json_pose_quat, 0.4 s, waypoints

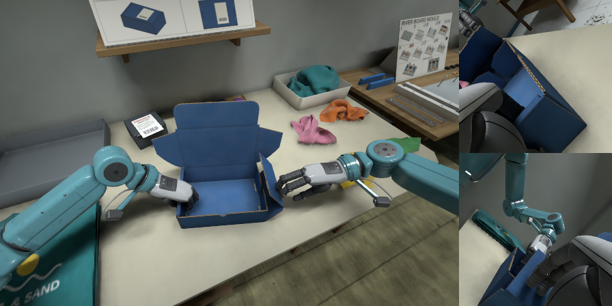R 424 -155 888, -5 56 -83, -7 83 56, 40, tips 15 19 124, 21 74 125, 4 75 125. L 423 128 828, 10 0 -99, -7 100 0, 3, tips 13 -37 124, 20 -55 125, 4 -56 125. Base. Head 0 47. Camera 161 0 1328, 68 0 -73, 0 -100 0
{"right": {"position": [0.424, -0.155, 0.888], "rotation": [0.012, 0.041, -0.955, -0.292], "gripper": 0.040, "thumb": [0.015, 0.019, 0.124], "index": [0.021, 0.074, 0.125], "middle": [0.004, 0.075, 0.125]}, "left": {"position": [0.423, 0.128, 0.828], "rotation": [0.051, -0.035, 0.998, 0.001], "gripper": 0.003, "thumb": [0.013, -0.037, 0.124], "index": [0.020, -0.055, 0.125], "middle": [0.004, -0.056, 0.125]}, "base": [0.000, 0.000, 0.000], "head": [-0.001, 0.821]}

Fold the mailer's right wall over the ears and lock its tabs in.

{"right": {"position": [0.419, -0.101, 0.890], "rotation": [0.013, 0.041, -0.956, -0.291], "gripper": 0.041, "thumb": [0.015, 0.018, 0.124], "index": [0.021, 0.075, 0.125], "middle": [0.004, 0.074, 0.125]}, "left": {"position": [0.423, 0.129, 0.826], "rotation": [0.050, -0.034, 0.998, 0.001], "gripper": 0.000, "thumb": [0.015, -0.067, 0.110], "index": [0.020, -0.035, 0.116], "middle": [0.004, -0.049, 0.122]}}
